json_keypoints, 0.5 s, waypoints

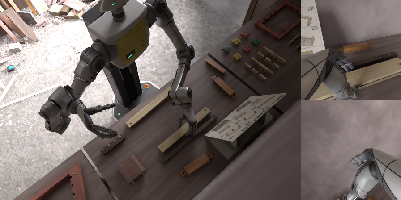R 436 -414 571, 66 73 -19, 73 -68 -4, 104, tips 9 -10 133, 25 112 135, 7 113 135, -11 113 131. L 579 -105 31, 1 -51 -86, -98 15 -10, 55, tips 13 -15 134, 25 -86 136, 7 -86 135, -11 -87 131. Base. Camera 825 -526 1388, -36 29 -89, 74 67 -8
{"right": {"points": [356.6, -501.7, 593.5, 390.4, -372.5, 573.6, 481.2, -456.3, 568.4], "thumb": [8.8, -9.9, 133.1], "index": [24.9, 112.2, 134.9], "middle": [6.5, 112.7, 135.4], "ring": [-11.4, 113.1, 131.4]}, "left": {"points": [577.1, -43.7, 134.3, 542.0, -99.0, 27.1, 615.5, -110.4, 34.9], "thumb": [12.8, -15.0, 133.7], "index": [24.6, -85.9, 135.6], "middle": [6.6, -86.1, 135.0], "ring": [-11.4, -87.3, 131.2]}, "base": [0.0, 0.0, 0.000]}

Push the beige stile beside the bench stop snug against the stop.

{"right": {"points": [355.8, -500.8, 594.1, 389.7, -371.7, 574.1, 480.5, -455.5, 569.0]}, "left": {"points": [555.5, -41.5, 133.0, 546.5, -100.7, 22.6, 615.8, -111.5, 47.8], "thumb": [12.7, -15.3, 133.7], "index": [24.7, -85.7, 135.6], "ring": [-11.5, -87.0, 131.3]}}
